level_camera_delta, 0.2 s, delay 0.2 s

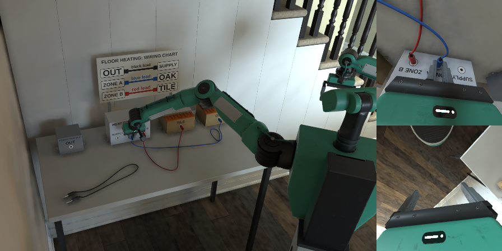R 730 832 1498, 0 100 0, -96 0 28, 110. L -226 1173 1606, -19 87 45, -92 1 -39, 13. Base. Camera 1226, 3 56 83, 100 -6 0

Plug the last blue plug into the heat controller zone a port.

R499501501 L496500509502500502487 B500500500
